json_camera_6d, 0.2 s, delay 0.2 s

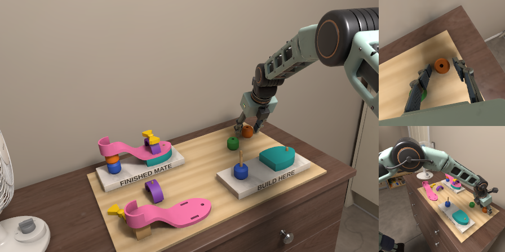R 209 12 1088, -6 56 83, 96 -19 21, 62. Base. Camera 1444, -8 -89 -46
{"arm": {"position": [0.209, 0.012, 1.088], "rotation": [-0.275, -0.806, 0.524, 0.959, -0.194, 0.206], "gripper": 0.062}, "base": [0.000, 0.000, 0.000]}

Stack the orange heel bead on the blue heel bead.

{"arm": {"position": [0.209, 0.012, 1.088], "rotation": [-0.275, -0.811, 0.517, 0.959, -0.193, 0.206], "gripper": 0.030}, "base": [0.000, 0.000, 0.000]}
